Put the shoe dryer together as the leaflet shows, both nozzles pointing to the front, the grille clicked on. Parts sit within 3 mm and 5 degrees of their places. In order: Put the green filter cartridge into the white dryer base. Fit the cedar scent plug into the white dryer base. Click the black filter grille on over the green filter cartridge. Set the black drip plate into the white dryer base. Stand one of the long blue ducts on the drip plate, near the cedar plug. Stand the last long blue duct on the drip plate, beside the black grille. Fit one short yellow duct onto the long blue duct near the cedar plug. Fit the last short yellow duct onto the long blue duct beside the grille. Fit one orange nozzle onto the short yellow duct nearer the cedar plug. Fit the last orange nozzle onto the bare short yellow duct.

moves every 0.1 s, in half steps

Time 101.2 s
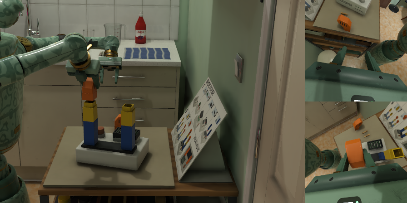C520 R447622622514580558597500476040e380593551 L453654737499570429400501502057e387623803

R500512500
R500510500
R498508499
R498508499
R498510499
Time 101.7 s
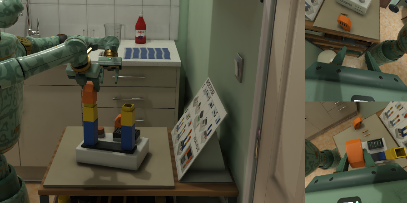C520 R448625622514580558597500476040e380595550 L453654737499570429400501502057e387623803

R498510499
R498506499
hold
hold
R499502502
R499506502
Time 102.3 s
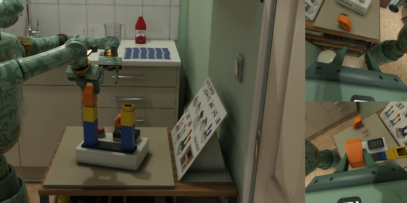C520 R447627622514580559597500476040e380596550 L453654737499570429400501502057e387623803

R498508499
R498506499
Re499494502
R498502499500500500517
hold
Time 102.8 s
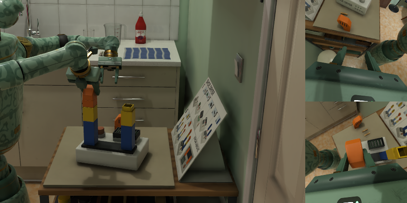C520 R447628622514580559597500476040e380596550 L453654737499570429400500502057e387623803

R498500499
hold
hold
hold
R498496499
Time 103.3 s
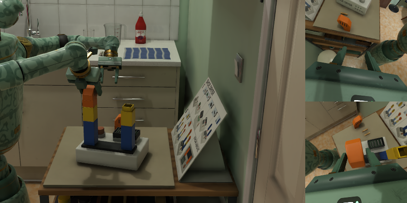C520 R447628622514580559597501476057e380596549 L453654737499570429400501502057e387623803

R498480495
R496462488
R494442481
R494432483500502500510
R503438520503512499500
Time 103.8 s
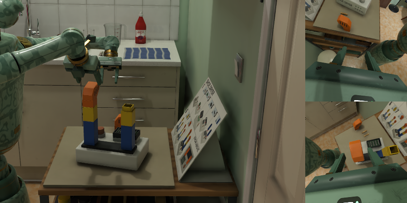C520 R447616619516580559596500474067e378592550 L453654737499570429400501502057e387623803

R513454562503526499500
R518472588503532497500 L499500502
R519484599505532498500e527470536
R521492599506532496500e534466547
R521494599506532496500e532466551
